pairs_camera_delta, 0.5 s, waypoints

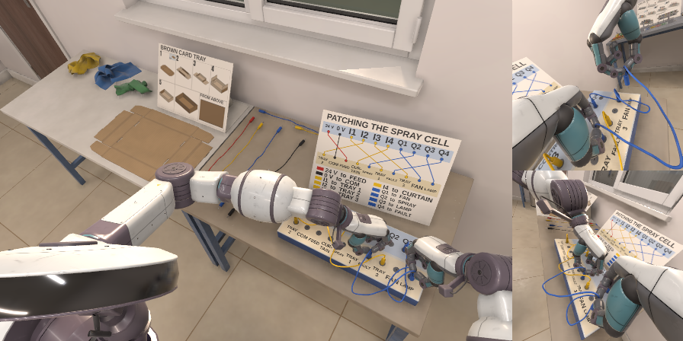R 417 268 914, -6 67 74, -20 -74 64, 0, tips 24 45 134, 28 65 136, 9 56 79. L 342 239 1036, 23 73 65, -96 28 2, 0, tips 24 -45 134, 28 -66 136, 9 -56 79. Base. Camera 1084, -14 -61 -78

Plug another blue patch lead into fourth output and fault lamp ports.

R: position x=+1 y=+0 z=+0 thumb thumb_x=+0 thumb_y=+6 thumb_z=-3 index index_x=+1 index_y=-6 index_z=-3 middle middle_x=+0 middle_y=-1 middle_z=+1 | L: position x=+3 y=+14 z=+18 rotation rx=+7.7 ry=-2.2 rz=-0.3 thumb thumb_x=+0 thumb_y=-6 thumb_z=-2 index index_x=+1 index_y=+6 index_z=-3 middle middle_x=+0 middle_y=+0 middle_z=+0 | base forward=+0 left=+0 turn_left=+0.0
